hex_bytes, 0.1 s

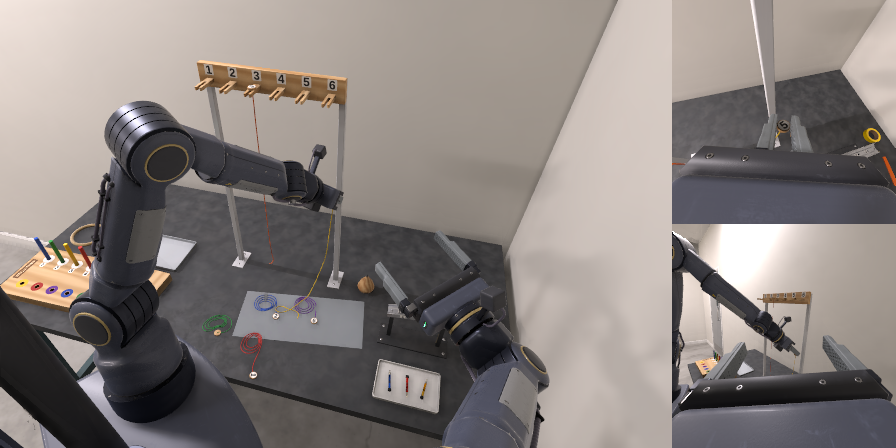R 138 454 457, -51 -17 85, 86 -16 48, 110. L 12 604 810, 43 64 63, 82 1 -57, 19. Camera 1001, 2 65 76, 100 -3 0

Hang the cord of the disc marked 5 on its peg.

80080080080080080000088D7E36FD82F8207B8DEC
